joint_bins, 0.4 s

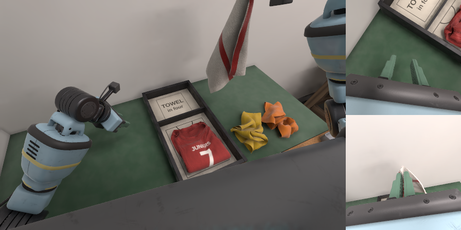R joints 68 46 -10 113 46 -82 20, 582 -357 1271, 92 12 -38, 13 -99 -1, 5. L joints 49 14 -34 106 33 -96 -17, 507 70 929, 35 -31 -88, -85 -50 -16, 35. Torso joints 483. Base. Head -15 52. Camera 130 -19 1398, 59 -16 -79, -26 -97 0

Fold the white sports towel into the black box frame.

128 128 128 128 128 128 128 10 128 128 128 128 128 128 128 81 128 128 128 128 128 128
